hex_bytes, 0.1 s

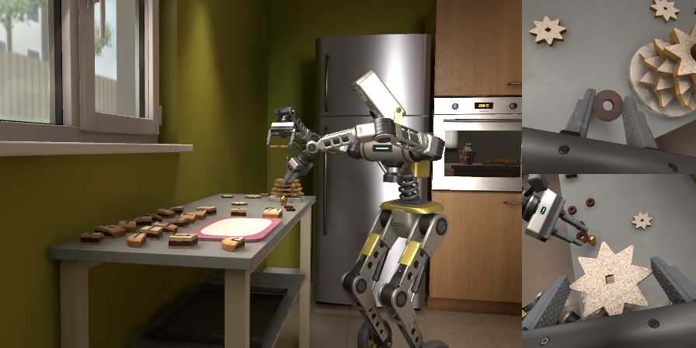R 88 -14 2388, -18 74 -65, -96 1 27, 100. L 118 147 2203, -50 74 45, 67 0 75, 34. Base. Camera 1072, 0 5 100, 100 -1 0

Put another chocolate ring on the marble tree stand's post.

76C8B77CD8008008001E8800800800800800800B57800800800
